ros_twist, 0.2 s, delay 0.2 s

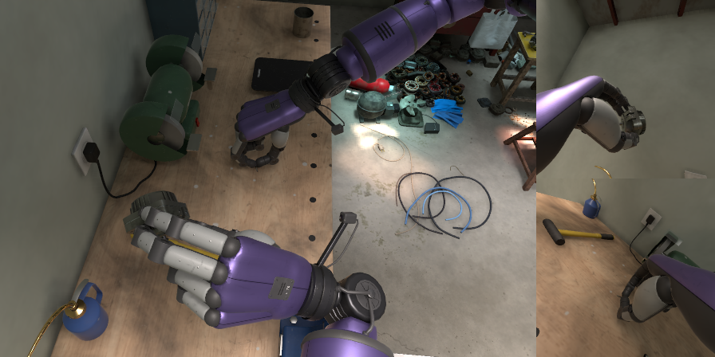R 654 -586 14, 12 9 -99, 96 23 14, 0, tips 29 70 196, 32 93 198, 12 79 110, -18 75 98, -39 73 89. L 755 -165 389, 92 -38 -12, -31 -49 -81, 70, tips 26 -32 218, 41 -130 219, 11 -126 219, -18 -75 98, -39 -73 89. Camera 588 148 981, 2 -58 -81, -100 -8 3

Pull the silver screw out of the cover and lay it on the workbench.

right_twist: {linear: {x: -0.002, y: -0.004, z: -0.018}, angular: {x: 0.00, y: 0.00, z: 0.00}}
right_gripper: {position: 0.000}
right_thumb: {thumb_x: 0.000, thumb_y: 0.000, thumb_z: 0.000}
right_index: {index_x: 0.000, index_y: -0.007, index_z: -0.003}
right_middle: {middle_x: 0.000, middle_y: -0.002, middle_z: 0.005}
right_ring: {ring_x: 0.000, ring_y: -0.003, ring_z: 0.006}
right_little: {little_x: 0.000, little_y: 0.000, little_z: 0.000}
left_twist: {linear: {x: 0.000, y: 0.000, z: 0.000}, angular: {x: 0.00, y: 0.00, z: 0.00}}
left_gripper: {position: 0.055}
left_thumb: {thumb_x: 0.000, thumb_y: 0.000, thumb_z: 0.000}
left_index: {index_x: 0.000, index_y: 0.000, index_z: 0.000}
left_middle: {middle_x: 0.000, middle_y: 0.000, middle_z: 0.000}
left_ring: {ring_x: 0.000, ring_y: 0.000, ring_z: 0.000}
left_little: {little_x: 0.000, little_y: 0.000, little_z: 0.000}
